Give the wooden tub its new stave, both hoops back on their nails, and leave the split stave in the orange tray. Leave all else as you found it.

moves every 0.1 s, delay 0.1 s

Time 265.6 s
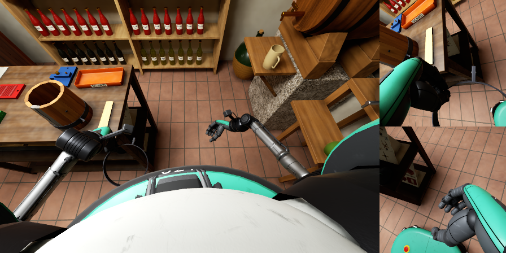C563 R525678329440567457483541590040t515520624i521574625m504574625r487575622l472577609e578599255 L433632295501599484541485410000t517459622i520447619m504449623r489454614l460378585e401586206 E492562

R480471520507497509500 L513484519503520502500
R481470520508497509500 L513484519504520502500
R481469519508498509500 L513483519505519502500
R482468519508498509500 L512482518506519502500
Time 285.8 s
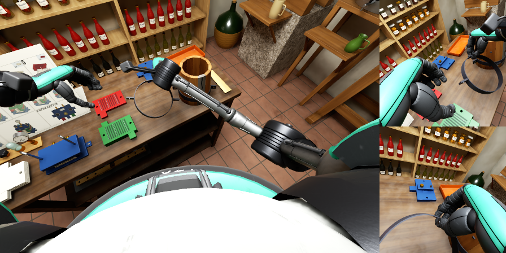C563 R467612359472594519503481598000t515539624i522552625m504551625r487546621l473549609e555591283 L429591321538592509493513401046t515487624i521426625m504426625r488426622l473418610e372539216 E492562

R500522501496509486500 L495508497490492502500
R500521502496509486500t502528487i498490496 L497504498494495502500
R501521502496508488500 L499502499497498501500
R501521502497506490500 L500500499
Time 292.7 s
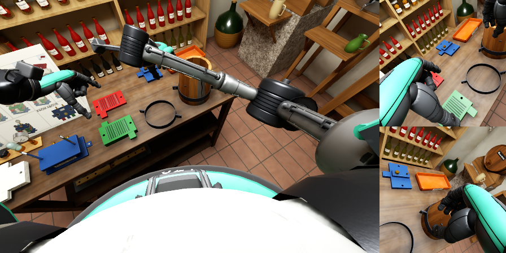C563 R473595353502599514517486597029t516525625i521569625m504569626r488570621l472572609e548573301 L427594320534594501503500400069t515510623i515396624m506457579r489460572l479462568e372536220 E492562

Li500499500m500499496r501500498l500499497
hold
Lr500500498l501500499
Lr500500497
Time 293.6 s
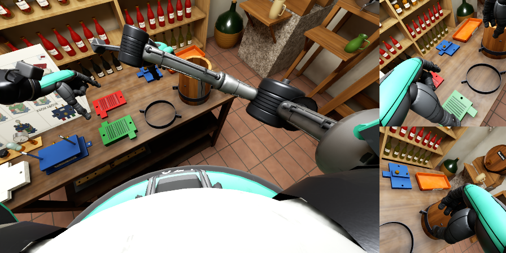C563 R473595353502599514517486597034t515521625i520576627m504563621r488567620l473571609e548574301 L427594320534594501503500400072t515512623i515394624m506456574r490460567l479461560e372536220 E492562

Rt500476497i496520496m501492469r501483454l506473458
Rm501499480l502489464
Rt500496499r501500490l500499480
Rr501500498l500501495
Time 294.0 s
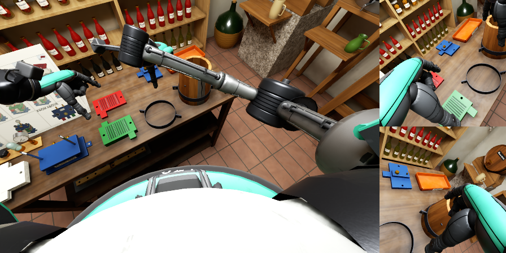C563 R473595353502599514517486597071t515489623i515605624m506544580r490540571l479537568e548573301 L427594320534594501503500400072t515512623i515394624m506456574r490460567l479461560e372536220 E492562

Rr500500498l501500498
Rr500500498l500500498
Rr500500498l500500498
hold
Rr500501499
Rl500501499
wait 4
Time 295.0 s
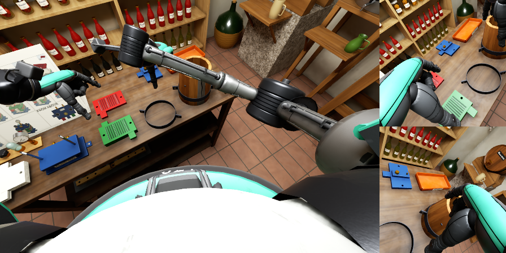C563 R473595353502599514517486597072t515488623i515605624m506543575r490540566l479539559e548573301 L427594320534594501503500400072t515512623i515394624m506456574r490460567l479461560e372536220 E492562

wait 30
Le501503499
Le501508497
Le501510497
Le502513498
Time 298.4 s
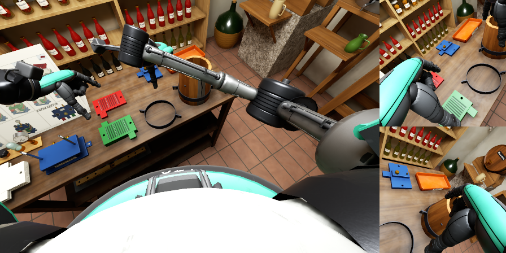C563 R473595353502599514517486597072t515488623i515605624m506543575r490540566l479539559e548573301 L427594320534594501503500400072t515512623i515394624m506456574r490460567l479461560e372537220 E492562

Le503517498
Le504523495
Le507531495
L500500499e510536495
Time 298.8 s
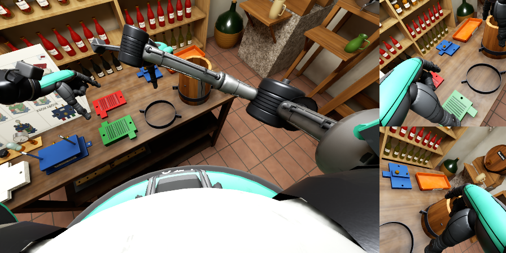C563 R473595353502599514517486597072t515488623i515605624m506543575r490540566l479539559e548574301 L427594320534594501503500400072t515512623i515394624m506456574r490460567l479461560e373544218 E492562

R501500500t500502501i500492502 L501501500t500492502i500508502e512537498
R506499502t500507501i500486502 L504502503t500487502i500513502e508524503
R514499504500499501500t500512501i500483501 L507503508t500483501i500516501
R529500508499498503500t500514501i500487500 L512508516i500512500
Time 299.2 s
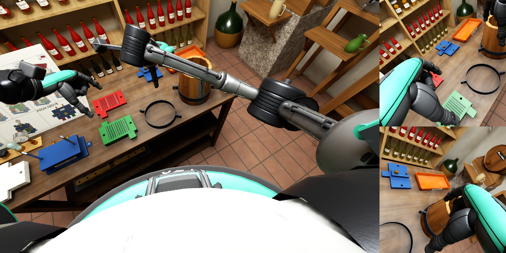C563 R474595353502599514517486597063t515491624i515595626m506543575r490540566l479539559e549574301 L428595321534594501503500400058t515503625i515405626m506456574r490460567l479461560e377557218 E492562

R543501511498497505500i500489500 L519513524t500490500i500511500
R552500514498497506500i500487500 L525515531500499500500t500489500i500512500
R555499515498496506500t500502498i500488500 L529517534t500486500i500512500
R556500515498496506500t500507499i500488500e556496486 L530517535500500500500i500511500
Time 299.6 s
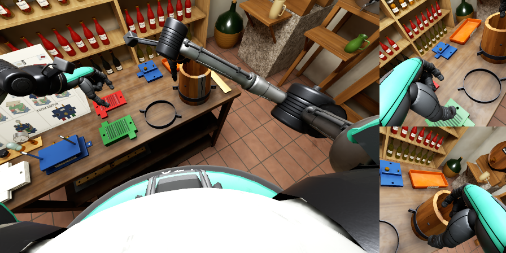C563 R491595358495599512514489598042t515504625i515579625m506543575r490540566l479539559e565576299 L435600330534594501503500400035t515489625i515420626m506456574r490460567l479461560e379564228 E492562

R556500514498496506500t500511500i500495500 L530518535t500491500i500505500
R556500514497496506500t500511500i500495500 L529518535t500493500i500505500
R556499515497496506500t500511500 L529518535t501500500
R554501515498497506500t500511500 L529518535t501492498i501514497m500500498r500499498l500500498
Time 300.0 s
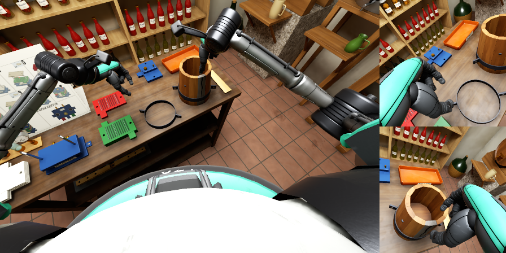C563 R513595363486599508509493599027t515515624i515570625m506543575r490540566l479539559e586574292 L447607345535594500502499400020t515477624i515428626m506456574r490460567l479461560e391577244 E492562

R551505515498497506500t500501500i500497500 L528518535t500498500i500503500m500501500r500500499l500500499
R543513516498496506500t501509498i501488497m500500498r500500498l500500499 L528518535t501491498i501507498m500500499r500500499
R534521517498496506500t500503500i499500500m500501500r500500499l501500500 L528518535t499502501i499495501m500500501r500500501l500500501
R523532517498497507500t500507499i500495499m500500499 L528519535t500501501
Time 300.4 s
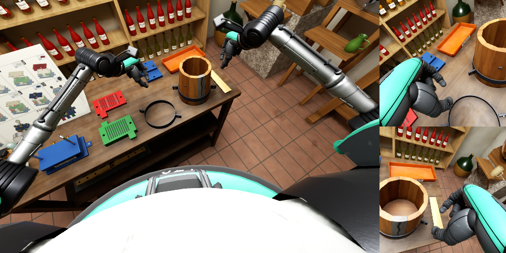C563 R532599370478597504504496600015t515523624i516563624m506543574r490540565l478539559e600569283 L459614359534594500502499400010t516472623i516436624m506457573r490460566l479461559e403583258 E492562

R515541518498497507500t501514497i502490497m500500498r500500498l500500498e501504495 L527519535
R507546518499496506500t499500500i500502500m500500501r500500501l500500501 L525518533t500501500
R503546517499497505500i499507501 L523516529
R501538512499498504500t499492502 L517512522
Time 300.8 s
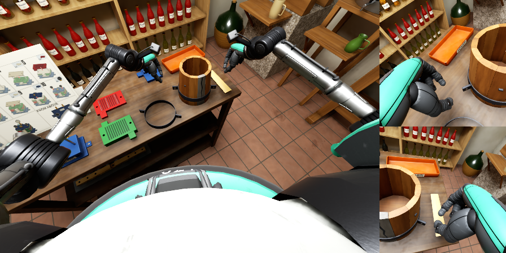C563 R537615377469595501499499600006t516531623i517560624m507543573r490540565l479539559e601570281 L470621373534594500502499400015t515474624i515432625m506456574r490460566l479461560e417583270 E492562

R500526507499499503500i499505501 L510508514
R499512503500499501500 L504504506
L501502501
hold
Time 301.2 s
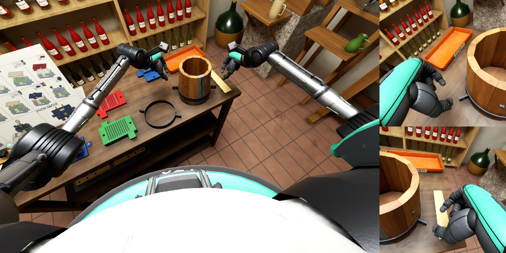C563 R538624380466594499497500600016t515525624i515568625m507544575r490540566l479539560e598574281 L475624378535594501503500400016t515475624i515432625m506456574r490460566l479461560e424582275 E492562

hold
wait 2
R500500500
L499500500
hold
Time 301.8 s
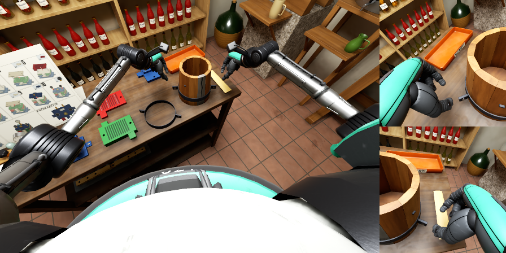C563 R538624380466594499497500600016t515525624i515568625m507544575r490540566l479539560e598574282 L475624378535594501503500400016t515475624i515432625m506456574r490460566l479461560e424582275 E492562

hold
hold
R497506499 L503506500500500501500
R494514498 L506515498
R489526497 L512528496
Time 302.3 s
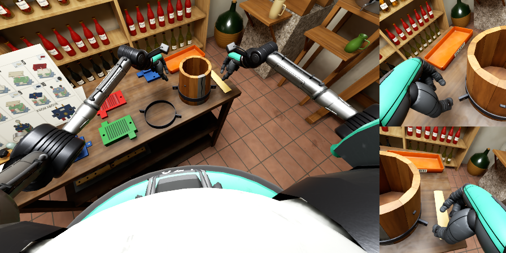C563 R537626380466594499497500600016t515525624i515568625m507544575r490540566l479539560e597574282 L475626378534594501503500400016t515475624i515432625m506456574r490460566l479461560e424582275 E492562

R486533497501499501500 L514537495500499500500
R486533498 L514535496
R490526498500500500500 L510527498
R493516500 L507517500
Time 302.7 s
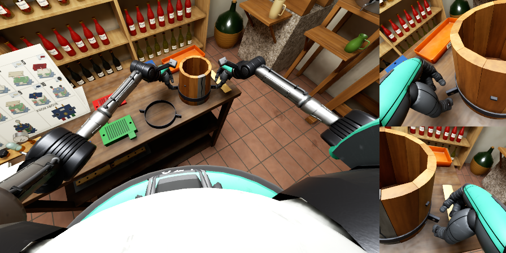C563 R532638379465594499496500600016t515525624i515568625m507544575r490540566l479539560e592579281 L480639376534594501504500400016t515475624i515432625m506456574r490460566l479461560e430584274 E492562

R496511500 L504511499
R498505500 L502505500
hold
hold
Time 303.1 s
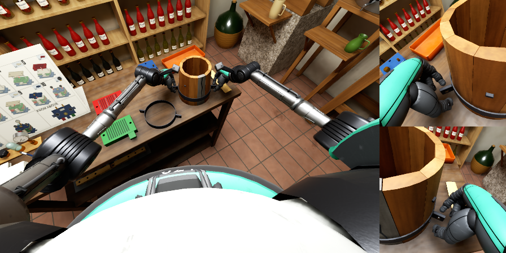C563 R530642379466594499497500600016t515525624i515568625m507544575r490540566l479539560e589581282 L482643376534594501504500400016t515475624i515432625m506456574r490460566l479461560e432585274 E492562

hold
Rt500505500i500496500 Lt500495500i500504500
hold
Rt500505500i500496500 Li500504500
Rt500504500i500496500 Lt500496500i500504500
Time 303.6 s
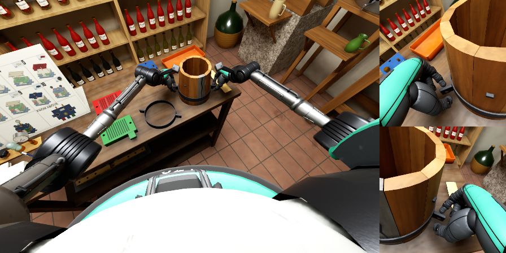C563 R530642379466594499497500600011t515529624i515565625m507544575r490540566l479539560e589581282 L482643377534594501504500400010t515471624i515435625m506456574r490460566l479461560e433585274 E492562

Rt500504500i500496500 Lt500497500i500504500
Rt500504500i500495500 Lt500497500i501504500
Rt500504500i500495500 Lt500496500i501505500
Rt500504500i500497500
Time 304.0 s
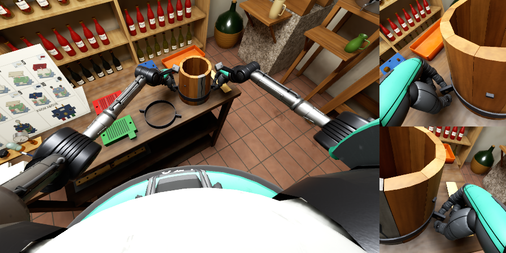C563 R530642379466594499497500600004t515533624i515561626m507544575r490540566l479539560e589581282 L482643377534594501504500400004t515467624i516439625m506456574r490460566l479461560e433585274 E492562

Rt500504500i500501500 Lt500496500i500505500
Rt500504500 Lt499496500i499499500
Rt500504500
Rt500504500 Lt500496500
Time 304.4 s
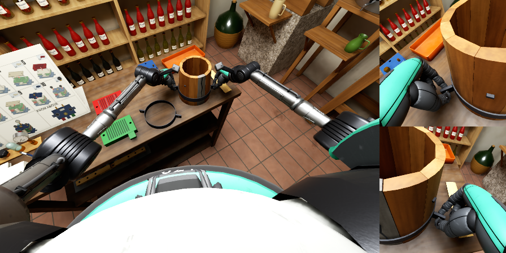C563 R530642379466594499497500600000t515538624i515561626m507544575r490540566l479539560e589581282 L482643377534594501504500400000t515463624i516441626m506456574r490460566l479461560e432585274 E492562

Rt500504500 Lt500496500
Rt500502499i501495499m500500499 Lt500496500
Rt501508497i502489497m500500497r500500498l500500498 Lt501498499i501505499
Rt502514494i503483494r500500497 Lt501491496i502512496m500500498r500500497l500500498
Rt502518493i503482493m500500497l501500497 Lt502485493i503518493m500500497
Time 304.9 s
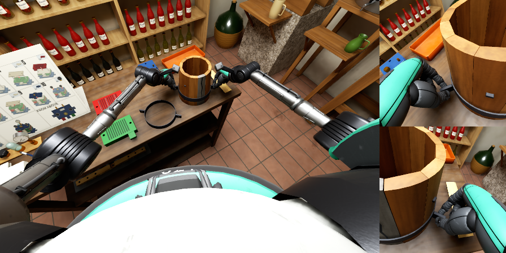C563 R530642379466594499497500600000t515542624i516559625m507544573r490540565l479539559e589581282 L482643377534594501504500400000t515459624i516440626m506456574r490460566l479461560e433585274 E492562

Rm500500497r500500497 Lt502484493i503518493m500500497r500500497l501500497
Rm500500497r500500497l501501497 Lm500500497r500500497l501499497
Rm500500497 Lm500500497r500500497
Rm500500497r500500497l500500498 Lm500500497r500500497l500500498
Rm500500497r500500497l500500498 L500499499m500500497r500500497l500500498
